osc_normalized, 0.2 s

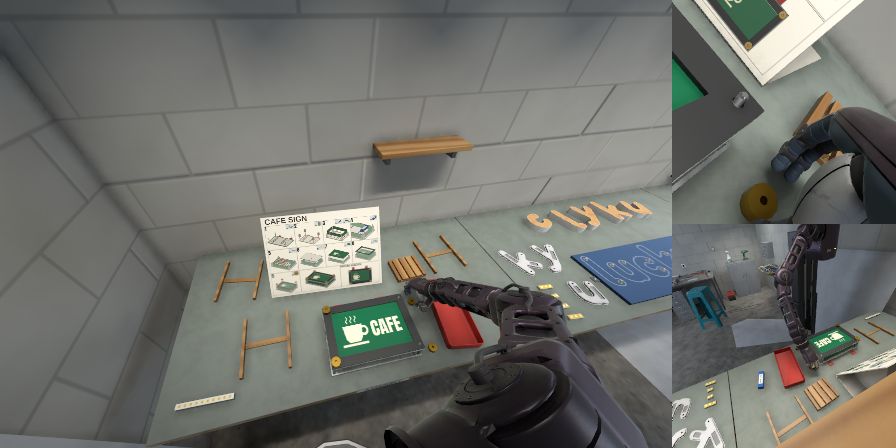R 391 -491 849, 0 0 -100, 100 -8 0, 37, tips 12 15 104, 19 64 106, 5 64 105, -8 34 55, -18 32 50. Base. Head -28 42. Camera 124 -43 1607, 66 -34 -67, -47 -89 0

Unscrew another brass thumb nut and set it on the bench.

[0.015, 0.051, 0.126, 0.000, -0.001, -0.014, 0.00, 0.000, 0.000, 0.000, 0.000, 0.000, 0.000, 0.000, 0.000, 0.000, 0.000, 0.000, 0.000, 0.000, 0.000, 0.000, 0.000, 0.000, 0.000, 0.000, 0.000]
